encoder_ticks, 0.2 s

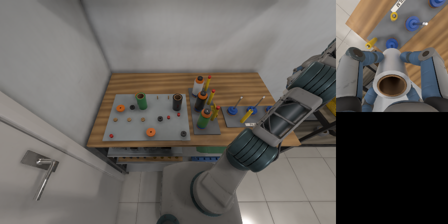R joints 44 2 38 47 1 95 -49, 509 -453 225, 0 0 -100, 100 4 0, 52, tips 0 -36 157, 35 0 157, 0 35 157, -36 0 157. Torso joints 545. Base. Head 2 55. Camera 12 165 687, 57 2 -82, 3 -100 0
2546,2070,2477,2578,2062,3134,1491,52,0,-36,157,35,0,157,0,35,157,-36,0,157,545,0,0,2048,2070,2674

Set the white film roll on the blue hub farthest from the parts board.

2546,2070,2477,2579,2060,3133,1492,38,0,-25,153,17,0,151,0,17,150,-17,0,151,545,0,0,2048,2069,2674
